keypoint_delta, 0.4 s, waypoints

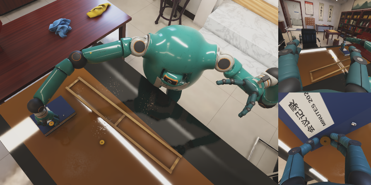R -413 1084 402, 0 100 0, 95 0 30, 30, tips 0 -24 146, 12 23 146, -12 23 146. L 421 623 363, -89 7 -45, -46 -6 89, 126, tips 0 75 145, 12 -74 147, -12 -74 147. Base. Camera 1904, 8 86 51, 100 -9 0

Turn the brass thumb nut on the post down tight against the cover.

R501500498527500465472500536t500500500i500500500m500500500 L500500500 B500500500
